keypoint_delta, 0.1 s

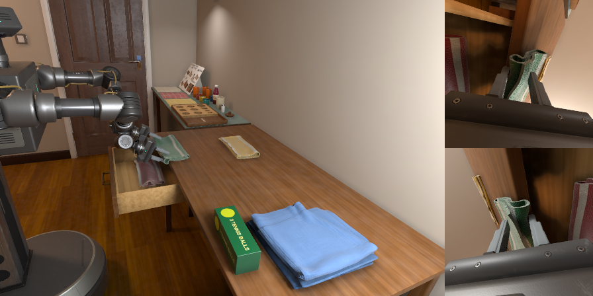R -251 579 1154, 81 47 35, -43 88 -18, 35. L -329 579 1337, 81 47 35, 44 -88 19, 36. Base. Camera 1353, 2 41 91, 100 -6 0

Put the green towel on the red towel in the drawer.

R500500500497503500501495502 L499500500498504499502497501 B500500500
